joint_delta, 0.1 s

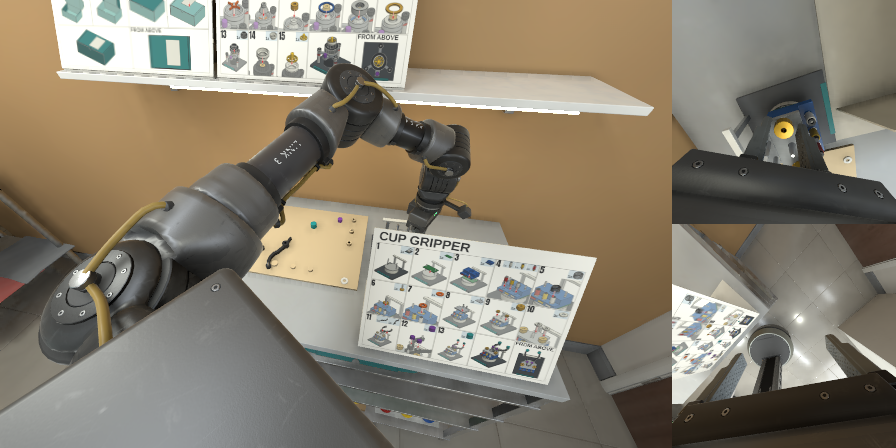R joints 134 30 -120 93 -84 37 145, 528 -289 376, 0 0 -100, 0 -100 0, 110. L joints 103 17 -126 74 -61 20 -119, 622 220 114, 0 0 -100, -100 -5 0, 34. Torso joints 818. Base. Head 44 44. Camera 110 57 638, 52 49 -70, 69 -73 0

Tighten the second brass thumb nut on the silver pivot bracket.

R500500500500500500501500 L477512556488451470735500 B500500500
